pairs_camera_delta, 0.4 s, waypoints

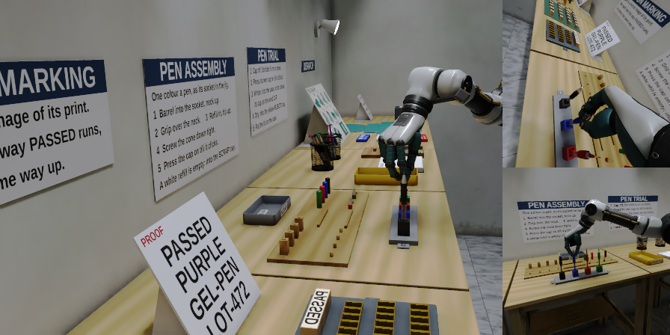R 343 16 1172, 6 98 19, -79 17 -59, 1, tips 14 39 124, 24 54 125, 6 57 125, -10 40 62, -21 40 56. Base. Camera 394, -5 -98 -20

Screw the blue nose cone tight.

position x=-1 y=-1 z=-2 rotation rx=+2.3 ry=+38.5 rz=+8.0 grip=-1 thumb thumb_x=+3 thumb_y=+10 thumb_z=-3 index index_x=-1 index_y=-4 index_z=-2 middle middle_x=+0 middle_y=-5 middle_z=-3 ring ring_x=+0 ring_y=+1 ring_z=-4 little little_x=+0 little_y=+0 little_z=-3 | base forward=+0 left=+0 turn_left=+0.0
